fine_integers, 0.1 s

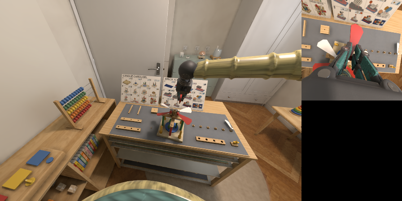R 717 -16 310, 39 -1 -92, -4 -100 0, 11. Base. Camera 132 24 701, 76 22 -61, 28 -96 0
71677,-1600,30953,30751,-568,6169,1101,0,0,0

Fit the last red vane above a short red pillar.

70501,316,29131,30784,-587,6142,617,-1,0,3
